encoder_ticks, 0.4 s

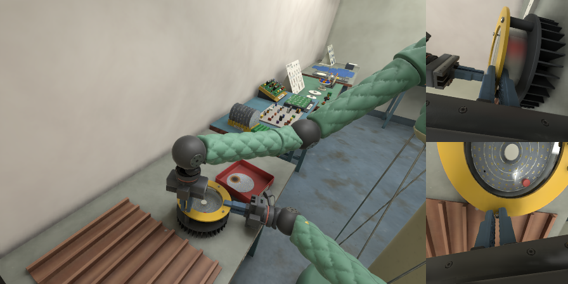R joints 44 -2 -38 65 24 -101 137, 887 80 116, 1 -1 -100, -98 20 -1, 8. L joints 38 33 -86 97 -59 -60 19, 756 28 81, 98 -21 1, 1 1 -100, 8. Torso joints 885. Base. Camera 841 551 658, -2 -85 -53, -100 -3 9
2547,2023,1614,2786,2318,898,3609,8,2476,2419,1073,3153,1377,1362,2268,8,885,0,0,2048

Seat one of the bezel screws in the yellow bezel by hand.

2548,2023,1614,2785,2318,897,3608,8,2475,2419,1075,3155,1384,1363,2271,0,885,0,0,2048
